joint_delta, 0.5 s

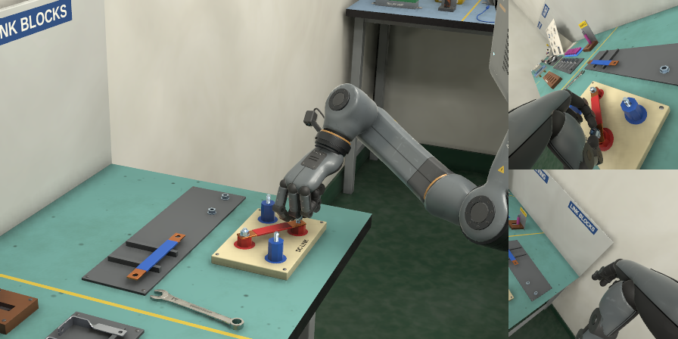R joints 74 71 -28 109 -102 102 -132, 494 -156 453, 0 0 -100, 100 0 0, 96, tips 17 -13 122, 29 106 123, 6 107 125, -18 107 121. L joints 15 22 -49 111 -12 -111 98, 476 125 42, 0 0 -100, -63 -77 0, 4, tips 17 -32 107, 25 -58 109, 6 -45 64, -14 -42 57. Torso joints 723. Camera 445 1500 719, 8 -92 -39, -100 -9 2

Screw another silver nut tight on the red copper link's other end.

R501499500499500500500500 L500503495496501506504496t501492497i500507496m500500500r500501500
